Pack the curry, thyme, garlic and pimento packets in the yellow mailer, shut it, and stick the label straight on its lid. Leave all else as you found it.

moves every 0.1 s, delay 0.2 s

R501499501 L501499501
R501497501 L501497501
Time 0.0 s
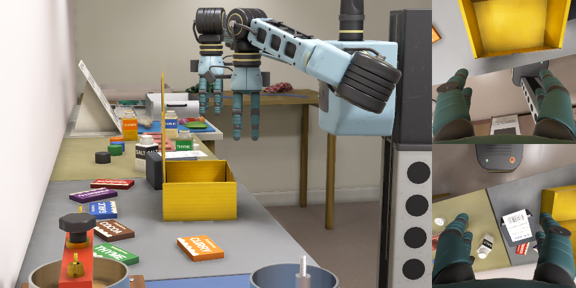C509 R497541661500600500495500400112t519434631i519566631m481566631r481434631e520497733 L517544587500600500506500600112t519566631i519434631m481434631r481566631e570516539

R501492501e500493499 L501492501e500493500
R501485501e500485500 L501484501e500485500
R501476501e500477500 L501476501e500476500
R501468501e500471499 L501468501e499471500
R501465501e500470499 L501465501e498469500
R501466501e500470499 L501466501e498469500
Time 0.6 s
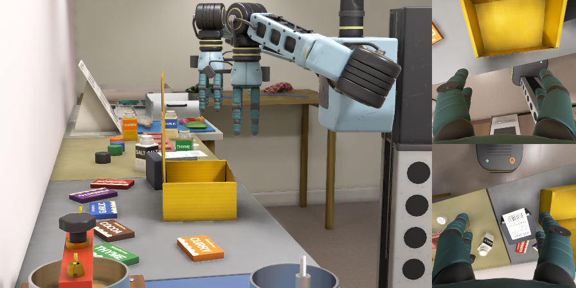C509 R497538661500600500495500400112t519434631i519566631m481566631r481434631e520493733 L516541587500600500506500600112t519566631i519434631m481434631r481566631e570512539

R501469501e500471499 L501468501e499470500
R501471501e500471500 L501470501e500471500
R502471501e500472500 L502471501e500471500
R502470501e500471500 L502471501e500471500
R502470501e500471499 L502470501e500470500
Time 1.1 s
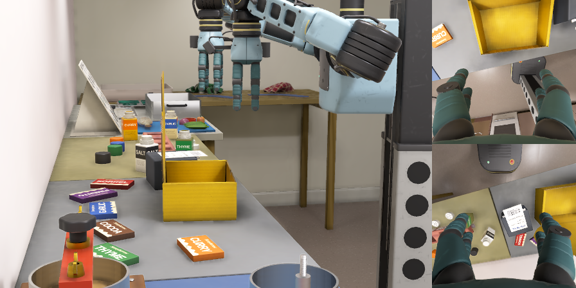C509 R497524661500600500495500400112t519434631i519566631m481566631r481434631e520479733 L516527586500600500506500600112t519566631i519434631m481434631r481566631e570498539

R501470501e500471499 L501470501e500470500
R501471501e500471499 L501471501e500470500
R501473501e499472500 L501473501e500471500
R501479501e499475500 L501478501e501474500
R501486501 L501485501e501482500
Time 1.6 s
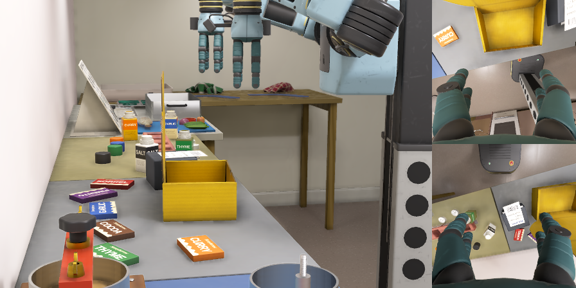C509 R497512661500600500495500400112t519434631i519566631m481566631r481434631e520468733 L517516586500600500506500600112t519566631i519434631m481434631r481566631e570487539

hold
L501497501
hold
hold
hold
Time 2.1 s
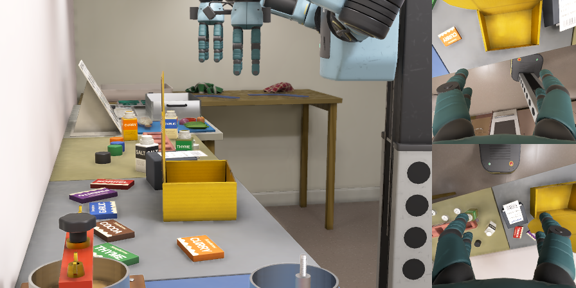C509 R497508661500600500495500400112t519434631i519566631m481566631r481434631e520463733 L516511586500600500506500600112t519566631i519434631m481434631r481566631e570482539

B501502501
B503508506
B506518514
B509529522
B513539529
B516547536
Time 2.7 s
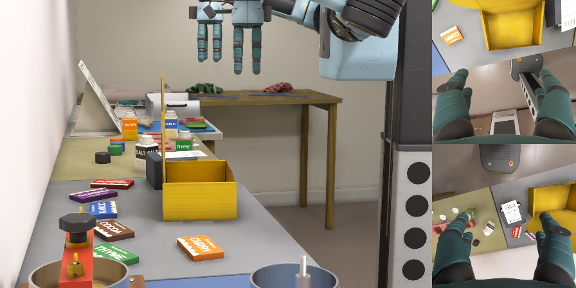C509 R495508655500600499497499400112t519434631i519566631m481566631r481434631e516463724 L517511581500600500503500600112t519566631i519434631m481434631r481566631e572482532

B517554541
B518559544
B519561545
B519561546
B518559545
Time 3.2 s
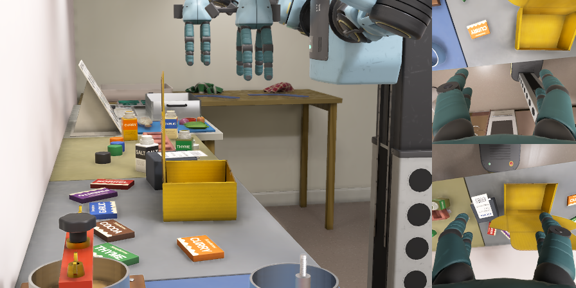C509 R489508619500600500509500400112t519434631i519566631m481566631r481434631e502463693 L519511548500600500491500600112t519566631i519434631m481434631r481566631e580482509

B517555542
B516548537
B513540530
B510531523
B507520515
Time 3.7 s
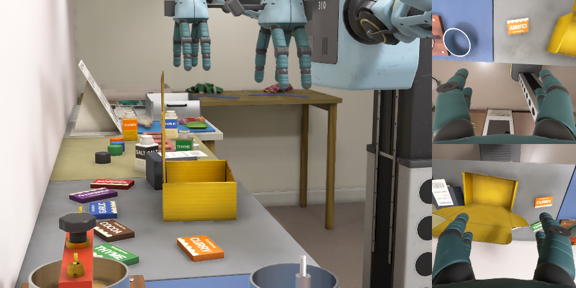C509 R488508573500600500524500403112t519434631i519566631m481566631r481434631e489463650 L529511508500600501476499597112t519566631i519434631m481434631r481566631e594482479

B503509507
hold
hold
hold
hold
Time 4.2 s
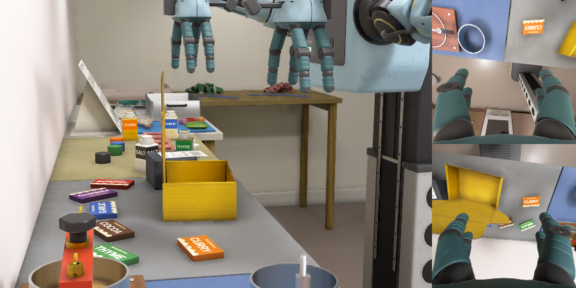C509 R489508559500600500529500404112t519434631i519566631m481566631r481434631e487463636 L533511496500600500471500596112t519566631i519434631m481434631r481566631e599482469

hold
hold
L500500501500502500500
L500502498500505501500
L499507493501509501500
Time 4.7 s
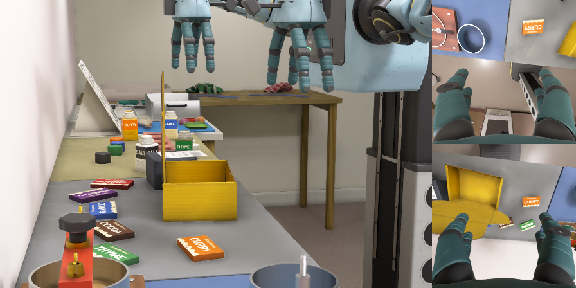C509 R489508559500600500529500404112t519434631i519566631m481566631r481434631e487463635 L533511496500600501471500596112t519566631i519434631m481434631r481566631e599482470

L498513487503513501500
Re500501499 L497518483504518502500e507517502
L495524480505524503500e508522503
L493530480505529504500e507528503
L491537483506535505500e504532504
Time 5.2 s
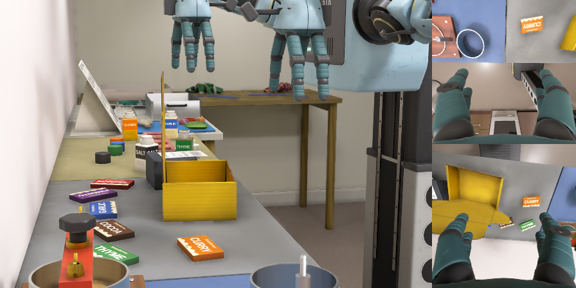C509 R489508559500600500529500404112t519434631i519566631m481566631r481434631e487463635 L532515493499600503483497599112t519566631i519434631m481434631r481566631e601485470

L488544486506541506500e500537505
L484551493506547507500e494540506
L480556501506553509500e487544508
L474560511505559510500e480546509
L469560521504565511500e472545510
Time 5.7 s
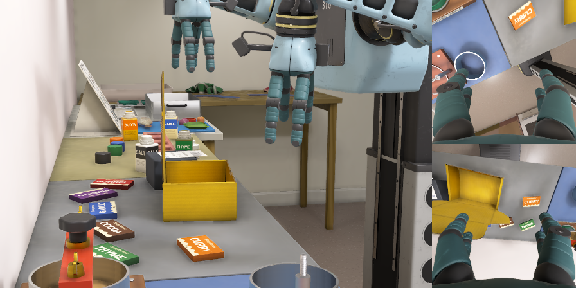C509 R489508559500600500529500404112t519434631i519566631m481566631r481434631e487464635 L527531485497599514537488592112t519566631i519434631m481434631r481566631e602501472

L464559531503569512500e464542511
L460556540501573513500e458537512
L459551546499575513500e453531513
L459545550496575513500e450524513
L461538550494574512500e450517512
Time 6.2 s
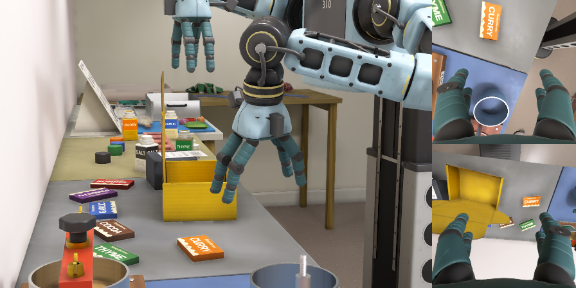C509 R489508559500600500529500404112t519434631i519566631m481566631r481434631e487463635 L516553493499598521592493538112t519566631i519434631m481434631r481566631e592514475

L464531547492571511500e451510512
L468525542491567510500e454505511
L472520536491560508500e458501511
L477515530491553506500e464498509
L482511523491543505500e470496508
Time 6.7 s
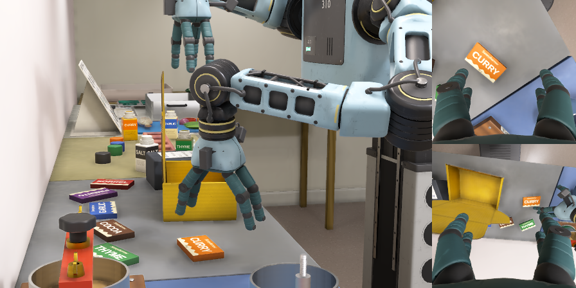C509 R489508559500600500529500404112t519434631i519566631m481566631r481434631e487463635 L501568510502599514583506445112t519566631i519434631m481434631r481566631e573521480

L487507517492533504500e477496506
L491505511494522503500e485497505
L496502506497513501500
hold
hold
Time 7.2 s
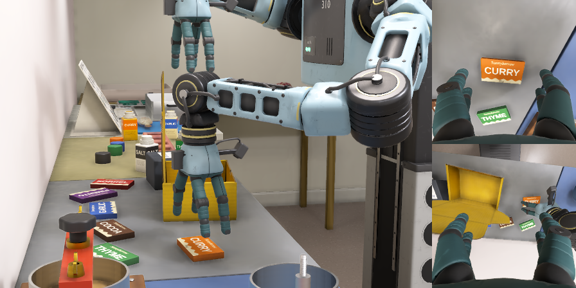C509 R489508559500600500529500404112t519434631i519566631m481566631r481434631e487463635 L493573519500600501537501407112t519566631i519434631m481434631r481566631e561520483

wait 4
L501499502
L501499503
hold
hold
hold
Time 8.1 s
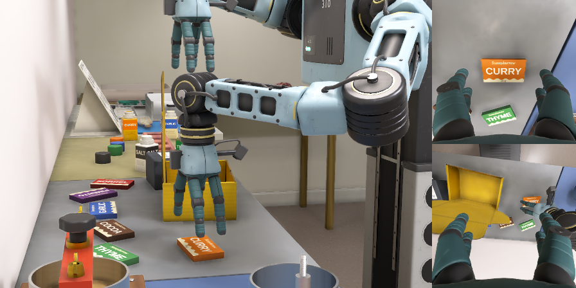C509 R489508559500600500529500404112t519434631i519566631m481566631r481434631e487463635 L493573520500600500534500406112t519566631i519434631m481434631r481566631e560520484

hold
R490497504499503500500t500509500i500491500m500491500r500509500 L501512501499500501500t500498501i500502501m500502501r500498501
R476494506499507500500t500512500i500488500m500488500r500512500 L501525502t500494502i500509503m500509503r500492503
R456491509498514499500t500511500i500489500m500489500r500511500 L501533502t500498501i500503501m500503501r500497501
R440491512497520498500t500511499i500490499m500490499r500510499 L501532502t500495501i500508502m500508502r500492502
R432499514495526497500t500511500i500489500m500489500r500511500 L501523501t500493498i500506498m500506498r500494498
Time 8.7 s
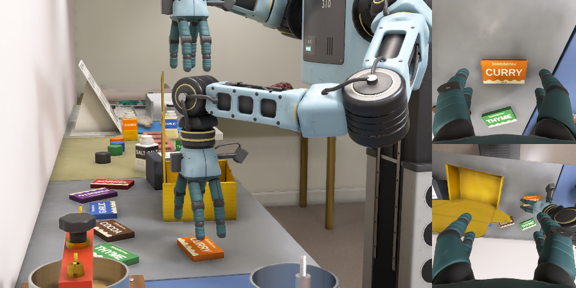C509 R487507560500600499526499404101t519442632i519559632m481559632r481441632e487463636 L493576520500600500534500406112t519564632i519436632m481436632r481564632e561521484

R431511516493530496500t500503500i500498500m500498500r500502500e495512511 L501515501t500492498i500507498m500507498r500493498
R438532517491534493500t500504500i500493500m500493500r500507500e492521515 Lt500493499i500506498m500506498r500494498
R448550517490538491500t500503500i500496500m500496500r500504500 Lt500500501i500502501m500502501r500498501
R458566518489540489500 Lt500496502i500509503m500509503r500491503
R467576518489542488500t500502500i500497500m500497500r500503500 Lt500491502i500515503m500515503r500485503
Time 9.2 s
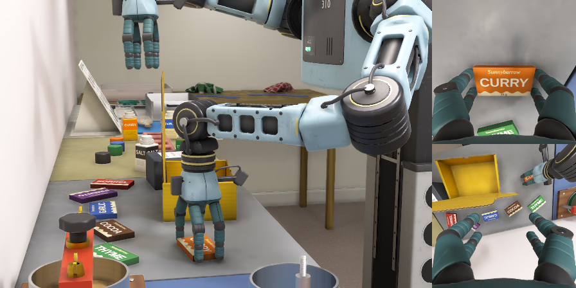C509 R463509564505600492494493400079t519453631i519548631m481548631r481452631e485467640 L493585520500600500534500406095t519555631i519445631m481445631r481556631e561523486

R474581518489543487500t500507500i500490500m500490500r500510500e494546529
R478583518489544485500t500503500i500496500m500496500r500504500e498547527 Lr500485502
R480584519489545484500t500499500i500501500m500501500r500499500e501544526
R481584519489546484500 L501499502
R482583520490545483500 L501490505
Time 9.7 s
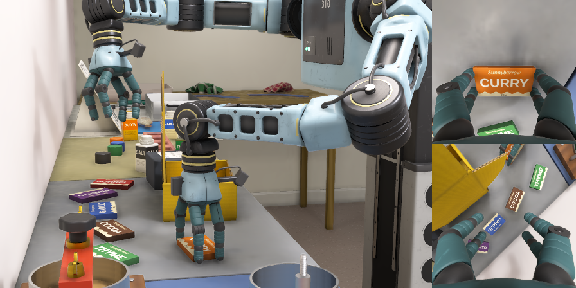C509 R449536570512596474441486421063t519460631i519539631m481539631r481461631e482483650 L493585520500600500534500406092t519555632i519446633m481446633r481555632e562523486

R483579519491542484500 L500479510501501500500
R488568516493533487500 L499464522502503500500
R492554512495523491500 L499454535503506499500
R497534507497513495500 L499450549503508499500
R499518503 L500450558503510499500
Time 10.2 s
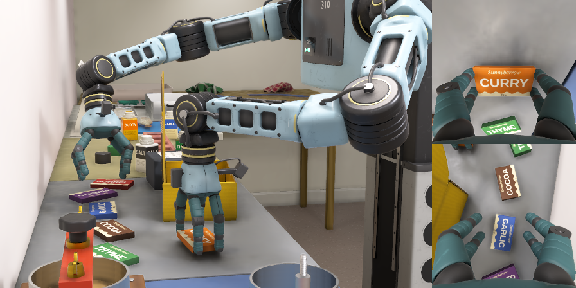C509 R441567576513588455406497467070t519457631i519543631m481543631r481457631e484500657 L493580523499600501533501406092t519554632i519446633m481446633r481554632e561523485

L501456567503510500500
L503463572502510500500e458492527
L502473577501510501500e454488532
L501481579499509501500e451483537
L499491581498508501500e454489548
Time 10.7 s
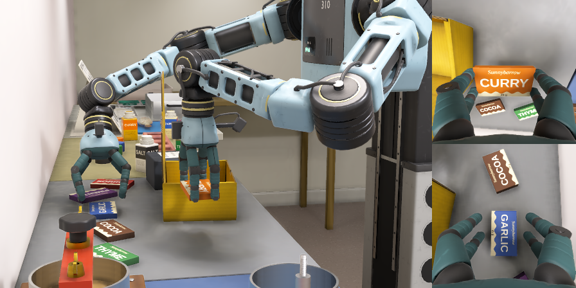C509 R440576578511587451402500478070t519457631i519543631m481543631r481457631e486505656 L493563545500600504522504403092t519554632i519446633m481446633r481554632e549522492

L497499581498507501500e458493557
L494505579498506501500
L493508575498505501500
L493509564498504501500
L495507550499503501500
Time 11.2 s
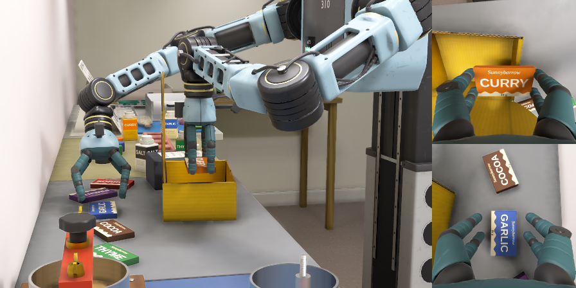C509 R440576578511587451402500478070t519457631i519543631m481543631r481457631e486505656 L491559576500600501511501401092t519554632i519446633m481446633r481554632e531518511

L497505531
hold
L500501505
hold
hold
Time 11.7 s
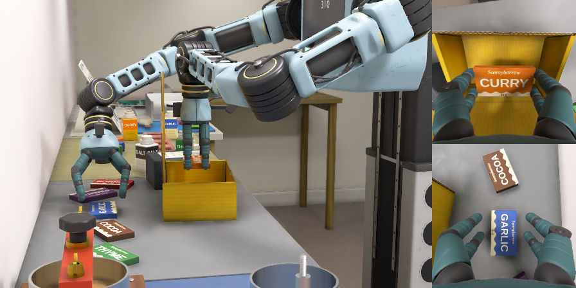C509 R440576578511587451402500478070t519457631i519543631m481543631r481457631e486505656 L489561594499600499507499400092t519554632i519446633m481446633r481554632e525517528

hold
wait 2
R502498500
R503498500 L502500498
hold
hold
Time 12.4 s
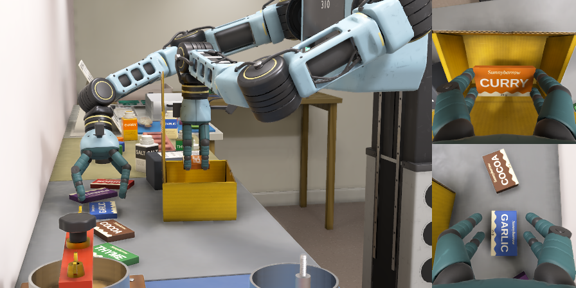C509 R440576578511587451402500478070t519457631i519543631m481543631r481457631e486505657 L489562595499600500507500400092t519554632i519446633m481446633r481554632e525517528

hold
hold
R502504499 L501511499
R502510499500501500500 L501524499
R502516499 L501542498
R502519499t500506500i500495500m500495500r500505500 L501552498
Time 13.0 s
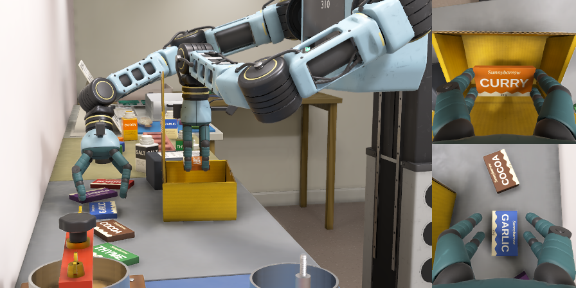C509 R440576578511587451402500478070t519457631i519543631m481543631r481457631e486505657 L489563594499600500507500400092t519554632i519446633m481446633r481554632e525518528

R502516499t500511500i500489500m500489500r500511500 L501552498
R502512499t500501500i500499500m500499500r500501500 L501545499t500494501i500510502m500510502r500489502
Rt500504499i500493499m500493499r500507499 L501531499t500498501i500503501m500503501r500496501
Rt500509499i500486498m500486498r500514498 L502518499t500501500i500499500m500499500r500501500
Rt500514498i500480497m500480497r500520497 L502508499t500503500i500497500m500497500r500503500
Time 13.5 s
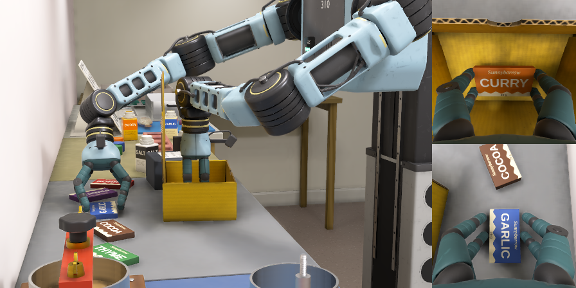C509 R440583578511586451402500479059t519463631i519538631m481538631r481462631e487508654 L489583594500600500507500400093t519555632i519445633m481445633r481555633e529524529

Ri500484497m500482497 L501503499500500500500t500505500i500496500m500496500r500505500
Rt500497501i500505501m500496500r500501500
Rm500496500r500501500 L501498500i500497500
Rm500495500r500502500 L501488500m500498500
R501499500 L501473498500501500500t500497499i500501499m500502499r500498499
